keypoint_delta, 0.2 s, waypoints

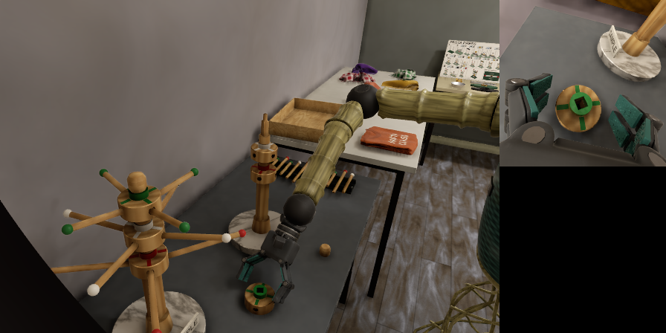R 36 704 653, -46 67 -58, -78 0 62, 103. Camera 756, 1 47 88, 100 -2 0

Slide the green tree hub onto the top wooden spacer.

R497520496496501503504500499
